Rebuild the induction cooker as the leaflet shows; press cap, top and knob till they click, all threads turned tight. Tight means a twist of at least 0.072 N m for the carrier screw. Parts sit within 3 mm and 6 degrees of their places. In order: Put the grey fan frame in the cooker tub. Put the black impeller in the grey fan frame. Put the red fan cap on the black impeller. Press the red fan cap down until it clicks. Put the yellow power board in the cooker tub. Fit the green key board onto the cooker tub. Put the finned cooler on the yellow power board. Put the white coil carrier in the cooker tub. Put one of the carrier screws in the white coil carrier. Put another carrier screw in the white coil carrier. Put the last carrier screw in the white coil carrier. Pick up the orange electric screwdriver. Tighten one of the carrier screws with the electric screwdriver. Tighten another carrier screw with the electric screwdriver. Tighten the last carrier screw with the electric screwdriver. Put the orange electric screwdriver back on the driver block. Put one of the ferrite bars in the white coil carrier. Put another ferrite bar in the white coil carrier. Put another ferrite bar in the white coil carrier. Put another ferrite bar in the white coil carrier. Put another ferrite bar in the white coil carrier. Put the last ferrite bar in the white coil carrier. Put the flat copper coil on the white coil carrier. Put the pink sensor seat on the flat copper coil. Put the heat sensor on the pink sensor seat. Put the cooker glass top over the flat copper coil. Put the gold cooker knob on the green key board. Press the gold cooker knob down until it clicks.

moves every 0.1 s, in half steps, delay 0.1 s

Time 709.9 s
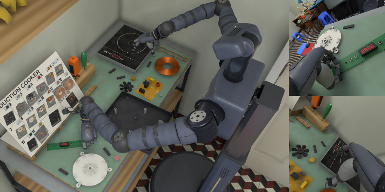C552 R527806569500600500407500536096t515488623i521606624m504606625r487607622l472604602e623743593 L457853448495600499485500599002t518467606i519442608m506456564r490459557l478459551e503785413

L491498507500538500500e494488481
L485498504500538500500e494486483
L479498504500534500500e496488485
L465496506502522504500e496490502
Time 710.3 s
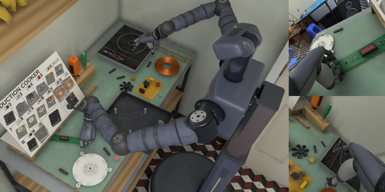C552 R527806569500600500407500536096t515488623i521606624m504606625r487607622l472604602e623743593 L456852449495600500509500600003t518467606i519442608m506455563r490458556l478458551e502783410

L450494510505508511500
L450490512508500521500
L458490511511498529500
L461488510514498534500
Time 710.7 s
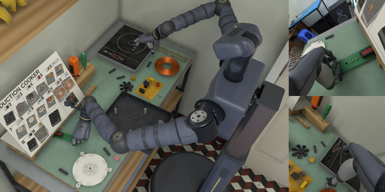C552 R527806569500600500407500536096t515488623i521606624m504606625r487607622l472604602e623743593 L446851451487599504522499598003t518466606i519442608m506455563r490458556l478458551e502782411

L459490507514498536500
L455494507514496534500
L455500509513496530500
L457504507510494521500
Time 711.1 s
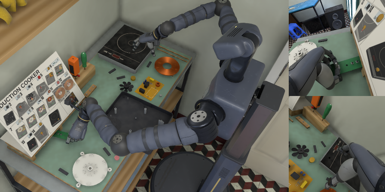C552 R527806569500600500407500536096t515488623i521606624m504606625r487607622l472604602e623743593 L436849453463592512521495598003t518466607i519442608m506455563r490458556l478458551e502782409

L461510506509492511500
L464516502508490501500
L470516500508488497500
L486510498508480497500
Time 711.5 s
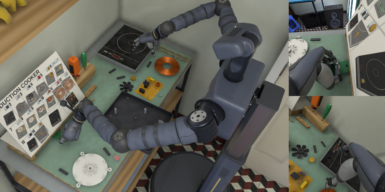C552 R527806569500600500407500536096t515488623i521606624m504606625r487607622l472604602e623743593 L427851454454588516516490598003t518466607i519442608m506455563r490458556l478458551e503784414

L504502498508472497500
L512498497506466497500e500494532
L516498498506462497500e500492534
L520498500509462495500
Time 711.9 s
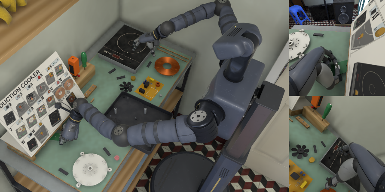C552 R527806569500600500407500536096t515488623i521606624m504606625r487607622l472604602e623743593 L426853454454588514500485599003t517466607i519442608m506455563r490458556l478458551e503784421

L522500505509464495500
L517498506508470497500
L514498504506480499500
L508500503502490498500
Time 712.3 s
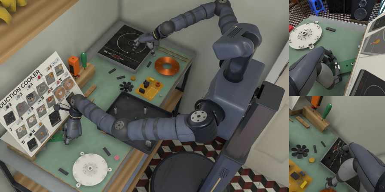C552 R527806569500600500407500536096t515488623i521606624m504606625r487607622l472604602e623743593 L430852455454588506471479593002t517466606i519442608m506455563r490458556l478458551e503783427

L502502500500496498500
hold
hold
L510500499500494500500
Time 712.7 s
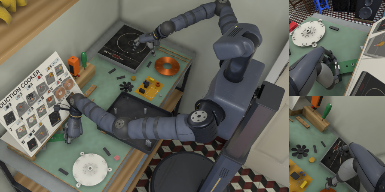C552 R527806569500600500407500536096t515488623i521606624m504606625r487607622l472604602e623743593 L431852455454589505467478592003t517466606i519442609m506455563r490458556l478458551e504783428

L520498500500488500500
L526498501500488498500e511520489
L527496497502490498500e516536488
L527496493502492498500t504486493i502516489r500499500e518538484
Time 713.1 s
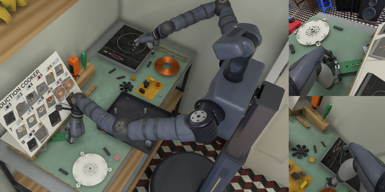C552 R527806569500600500407500536096t515488623i521606624m504606625r487607622l472604602e623743593 L434852455454589503462478590002t517466606i519442609m506455563r490458556l478458551e504785427

L523496489500492498500e514530484
L523498491500494496500e512524485
L521498494502496496500e512520487
L512498497
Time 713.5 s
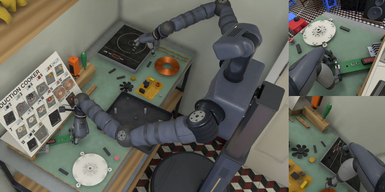C552 R527806569500600500407500536096t515488623i521606624m504606625r487607622l472604602e623743593 L440851453456590501457478588002t517466606i520442609m506455563r490457556l478458550e508792423

L504500498
hold
hold
hold
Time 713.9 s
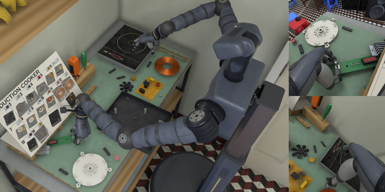C552 R527806569500600500407500536096t515488623i521606624m504606625r487607622l472604602e623743593 L441851453456590502456477587002t517466606i520442609m506455563r490457556l478458550e509793422

L506502497496500496500
L515504492493502491500
L519506490493504489500
L519508490493504489500
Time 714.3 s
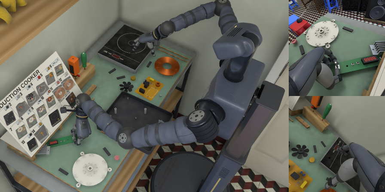C552 R527806569500600500407500536096t515488623i521606624m504606625r487607622l472604602e623743593 L442851453458591500456480588002t517466606i520442609m506455563r490457556l478458550e509793422

L520504488497502490500
L522502486501502490500
L524502485503502492500
L526500487503502492500
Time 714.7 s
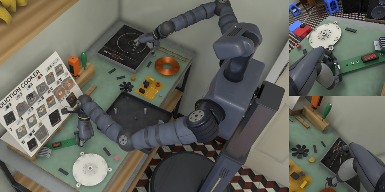C552 R527806569500600500407500536096t515488623i521606624m504606625r487607622l472604602e623743593 L447852450466594499458486589003t518466607i520442609m506455563r490457556l478458550e509795420

L524498487503502492500
L520500488503502492500
L513500493
hold
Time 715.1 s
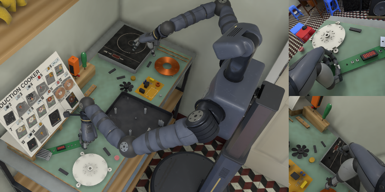C552 R527806569500600500407500536096t515488623i521606624m504606625r487607622l472604602e623743593 L453852447471596501459486590003t518467607i520443608m506455563r490457556l478458550e511797414

hold
hold
L509500505503504494500
L519500508503506490500
